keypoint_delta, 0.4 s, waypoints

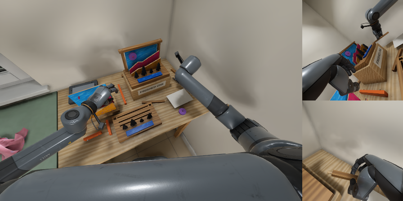R 180 524 531, -40 88 26, 80 20 57, 2, tips 17 32 107, 25 57 109, 6 44 66, -13 41 58. L -204 482 341, 11 79 60, -42 59 -69, 29, tips 17 -24 124, 26 -70 124, 6 -70 124, -13 -40 66. Base. Head -4 57. Camera 637, 0 84 54, 100 0 0

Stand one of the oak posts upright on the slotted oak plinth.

R505447455455463513445469507t502508497i499492495m500500498r500501499 L563477536529486519539486497t500500499i500500500m500501500r500500500 B500500500
